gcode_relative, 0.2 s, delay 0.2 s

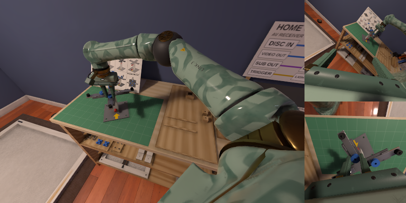R 624 -171 165, 0 0 -100, 66 75 0, 25. L 292 367 317, 67 -56 -49, -46 -83 32, 110. Base. Head -40 43. Camera 140 -52 533, 57 -47 -68, -64 -77 0

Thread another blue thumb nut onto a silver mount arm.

T1 G91 G1 X0.2 Y-1.4 Z-0.1 A0.2 B0.2 C-19.9 S0.0
